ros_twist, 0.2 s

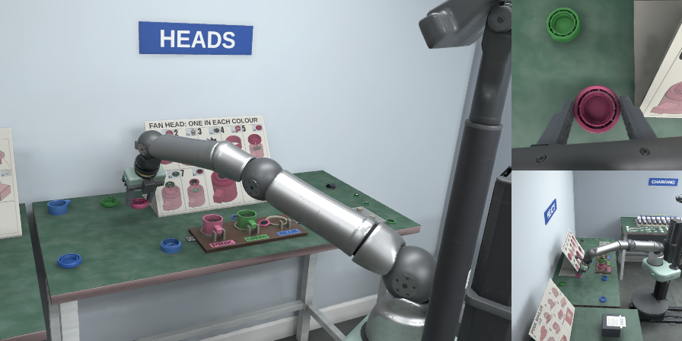R 856 27 62, 43 -15 -89, -33 -94 0, 54. Base. Camera -229 933 644, 56 -76 -32, -79 -61 6

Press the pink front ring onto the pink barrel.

twist: {linear: {x: -0.126, y: -0.036, z: 0.098}, angular: {x: 0.00, y: -0.01, z: 0.05}}
gripper: {position: 0.050}
cmd_vel: {linear: {x: 0.000, y: 0.000}, angular: {z: 0.00}}
